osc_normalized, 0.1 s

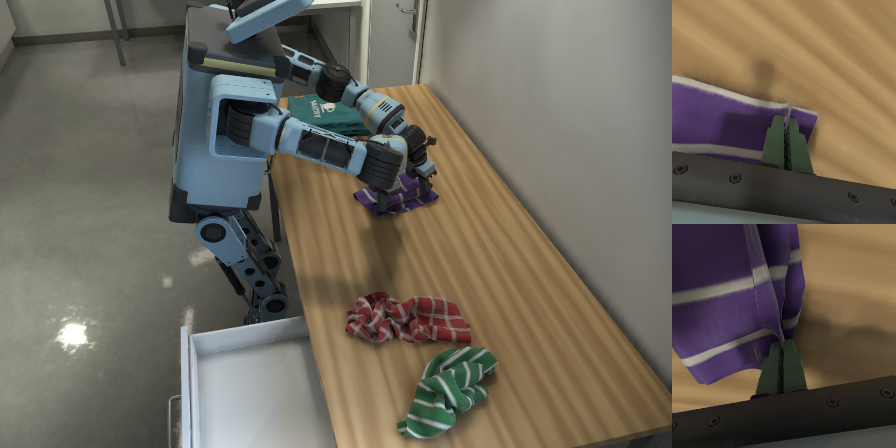R 423 -131 813, 0 0 -100, 35 -94 0, 3. L 594 -66 815, 35 4 -93, 34 -94 9, 3. Base. Camera -24 -1459 1893, 17 75 -64, 98 -22 0

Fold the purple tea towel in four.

[0.003, -0.013, 0.003, 0.005, -0.007, 0.001, 0.68, 0.001, -0.011, 0.005, -0.009, -0.003, -0.008, 0.66, 0.000, 0.000, 0.000]
